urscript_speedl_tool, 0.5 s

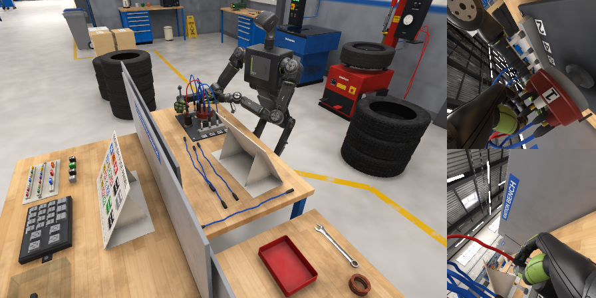R -249 725 1464, 71 -12 -69, -70 -8 -71, 10, tips 15 34 124, 23 58 126, 7 59 125, -10 43 56, -22 42 51. L -127 718 1516, -86 5 -51, 51 -3 -86, 7, tips 12 -37 124, 21 -61 125, 0 -56 125, -10 -43 56, -22 -42 51. Base. Camera 1708, 0 59 81, 100 0 0

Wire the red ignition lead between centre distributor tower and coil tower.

speedl(in_tool([0.001, -0.001, 0.000, 0.00, 0.00, 0.00]), a=5) # right
rq_move(255) # right
set_thumb([0.000, 0.000, 0.000]) # right
set_index([0.000, 0.000, 0.000]) # right
set_middle([0.000, 0.000, 0.000]) # right
set_ring([0.000, 0.000, 0.000]) # right
set_little([0.000, 0.000, 0.000]) # right
speedl(in_tool([0.014, 0.002, 0.001, 0.00, 0.00, 0.00]), a=5) # left
rq_move(255) # left
set_thumb([0.000, 0.000, 0.000]) # left
set_index([0.000, 0.000, 0.000]) # left
set_middle([0.000, 0.000, 0.000]) # left
set_ring([0.000, 0.000, 0.000]) # left
set_little([0.000, 0.000, 0.000]) # left
set_base([0.000, 0.000, 0.000])
